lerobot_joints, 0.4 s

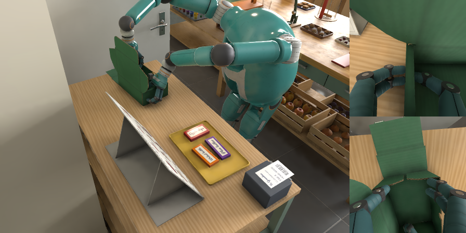R joints 116 58 -106 71 -65 77 28, 586 -263 87, -2 -1 -100, -100 -3 2, 76, tips 0 -47 146, 12 48 146, -12 46 147. L joints 114 22 -103 83 -119 68 16, 600 -40 20, 64 10 -77, 14 -99 0, 5, tips 0 12 129, 12 -11 130, -12 -11 130. Torso joints 453. Base. Camera 1040 993 888, -38 -66 -65, -87 48 2
{"right_j1.pos": 116.2, "right_j2.pos": 58.5, "right_j3.pos": -106.2, "right_j4.pos": 71.1, "right_j5.pos": -64.6, "right_j6.pos": 77.3, "right_j7.pos": 28.4, "right_grip.pos": 61, "right_thumb_x.pos": 0.0, "right_thumb_y.pos": -46.6, "right_thumb_z.pos": 145.6, "right_index_x.pos": 11.5, "right_index_y.pos": 47.8, "right_index_z.pos": 146.4, "right_middle_x.pos": -11.5, "right_middle_y.pos": 46.1, "right_middle_z.pos": 146.8, "left_j1.pos": 114.5, "left_j2.pos": 22.1, "left_j3.pos": -103.0, "left_j4.pos": 82.8, "left_j5.pos": -119.4, "left_j6.pos": 68.4, "left_j7.pos": 16.2, "left_grip.pos": 4, "left_thumb_x.pos": 0.0, "left_thumb_y.pos": 11.8, "left_thumb_z.pos": 128.9, "left_index_x.pos": 11.5, "left_index_y.pos": -10.9, "left_index_z.pos": 130.4, "left_middle_x.pos": -11.5, "left_middle_y.pos": -10.5, "left_middle_z.pos": 130.2, "t1.pos": 453.4, "forward.pos": 0.0, "left.pos": 0.0, "turn_left.pos": 0.0}

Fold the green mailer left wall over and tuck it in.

{"right_j1.pos": 115.4, "right_j2.pos": 57.8, "right_j3.pos": -106.4, "right_j4.pos": 70.0, "right_j5.pos": -64.1, "right_j6.pos": 77.7, "right_j7.pos": 27.7, "right_grip.pos": 60, "right_thumb_x.pos": 0.0, "right_thumb_y.pos": -46.5, "right_thumb_z.pos": 146.1, "right_index_x.pos": 11.5, "right_index_y.pos": 46.8, "right_index_z.pos": 146.4, "right_middle_x.pos": -11.5, "right_middle_y.pos": 46.0, "right_middle_z.pos": 146.9, "left_j1.pos": 114.5, "left_j2.pos": 21.2, "left_j3.pos": -103.7, "left_j4.pos": 82.7, "left_j5.pos": -120.9, "left_j6.pos": 69.1, "left_j7.pos": 17.4, "left_grip.pos": 0, "left_thumb_x.pos": 0.0, "left_thumb_y.pos": 7.9, "left_thumb_z.pos": 126.1, "left_index_x.pos": 11.5, "left_index_y.pos": -6.6, "left_index_z.pos": 127.9, "left_middle_x.pos": -11.5, "left_middle_y.pos": -5.2, "left_middle_z.pos": 127.2, "t1.pos": 453.8, "forward.pos": 0.0, "left.pos": 0.1, "turn_left.pos": 0.0}
